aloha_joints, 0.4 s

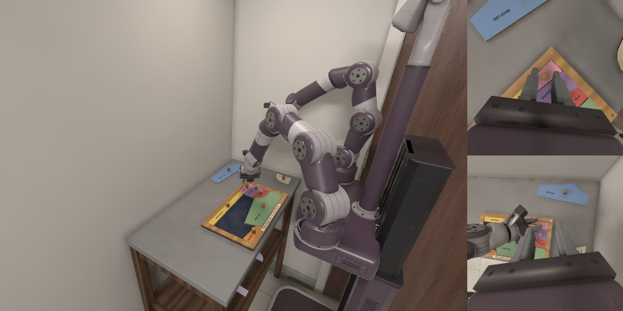R joints 11 -16 22 121 34 27 126, 419 -201 283, 53 16 -83, 27 -96 -1, 40. L joints -35 29 36 87 108 10 56, 459 -133 64, 33 -43 -84, -81 -59 -1, 27. Torso joints 725. Base. Camera 24 760 691, 45 -78 -44, -86 -51 3
[-0.602, 0.504, 0.627, 1.514, 1.878, 0.183, 0.972, 0.29, 0.191, -0.280, 0.387, 2.109, 0.601, 0.468, 2.197, 0.43, 0.725, 0.000, 0.000, 0.000]

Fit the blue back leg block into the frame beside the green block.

[-0.478, 0.336, 0.574, 1.726, 1.826, 0.181, 1.026, 0.29, 0.058, -0.035, 0.284, 2.201, 0.650, 0.043, 2.470, 0.43, 0.728, 0.000, 0.000, 0.000]
